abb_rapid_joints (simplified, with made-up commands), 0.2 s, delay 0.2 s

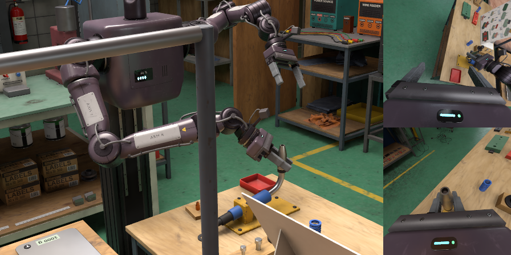R joints 36 6 -56 90 -19 -52 -132, 567 173 139, 63 51 -59, 63 -78 0, 25. L joints 80 124 -61 143 -54 11 -48, 386 369 311, 66 -16 -73, 9 -95 29, 110. Torso joints 755. Base. Camera 1532 -836 756, -77 54 -34, 59 81 -4
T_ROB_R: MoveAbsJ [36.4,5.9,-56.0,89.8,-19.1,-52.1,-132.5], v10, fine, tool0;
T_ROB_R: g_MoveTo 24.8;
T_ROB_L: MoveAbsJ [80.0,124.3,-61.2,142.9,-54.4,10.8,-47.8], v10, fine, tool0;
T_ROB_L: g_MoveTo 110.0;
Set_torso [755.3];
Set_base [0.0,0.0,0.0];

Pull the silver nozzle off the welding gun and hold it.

T_ROB_R: MoveAbsJ [37.2,4.8,-53.5,91.8,-22.7,-55.1,-131.2], v150, fine, tool0;
T_ROB_R: g_MoveTo 0.0;
T_ROB_L: MoveAbsJ [80.0,124.4,-61.3,142.9,-54.3,10.7,-47.8], v20, fine, tool0;
Set_base [-0.2,0.1,0.0];
